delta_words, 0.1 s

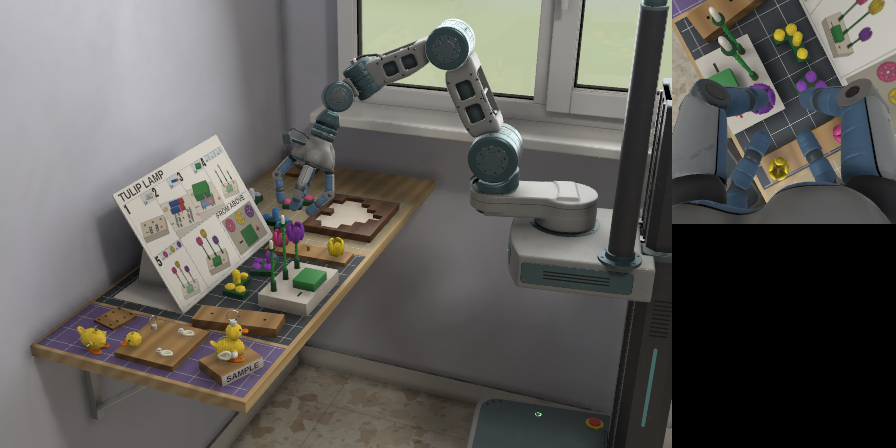R -108 786 1794, -38 87 -30, 4 34 94, 50, tips 0 -35 157, 35 0 157, 0 34 158, -35 0 157. Base. Camera 967, -1 42 91, 100 2 0

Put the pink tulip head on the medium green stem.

R left 10 down 14 away 48 tipaway 1 cw 17 tipright 1 close 1t500499500i500500500m500500500r499500500 B500500500
